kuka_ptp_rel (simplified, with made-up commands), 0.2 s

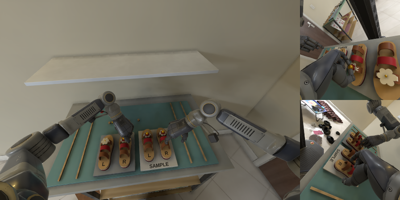R joints 51 71 -90 99 101 -71 -56, 400 -101 138, 0 0 -100, -17 99 0, 43, tips 15 7 125, 15 87 125, 7 43 74, -10 40 66, -22 39 59. L joints 42 63 -81 75 99 -97 -98, 430 156 88, -1 0 -100, 66 75 0, 6, tips 18 -32 106, 18 -62 108, 6 -45 65, -10 -42 58, -22 -41 53. Torso joints 602. Base. Camera 118 3 669, 73 4 -68, 5 -100 0

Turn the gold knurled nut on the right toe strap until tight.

R: PTP_REL {A1 0.00, A2 0.05, A3 0.08, A4 -0.03, A5 0.09, A6 -0.07, A7 -0.02}
R: GRIP(42.7)
L: PTP_REL {A1 7.67, A2 -3.13, A3 -0.26, A4 7.19, A5 -3.00, A6 8.40, A7 15.52}
L: GRIP(6.9)
